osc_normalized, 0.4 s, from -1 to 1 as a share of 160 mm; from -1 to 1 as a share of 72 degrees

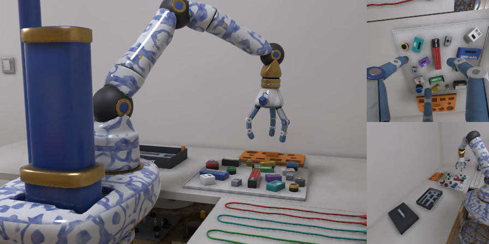R 381 -376 172, -1 2 -100, 59 80 1, 93, tips 0 -58 147, 45 26 147, -46 26 147. Base. Camera -862 -522 401, 93 32 -15, 33 -94 -1

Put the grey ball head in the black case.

[0.072, -0.447, -0.405, -0.003, 0.006, -0.190, 0.13, 0.000, 0.061, 0.000, -0.076, -0.044, 0.000, 0.081, -0.042, 0.000, 0.000, 0.000, 0.000]
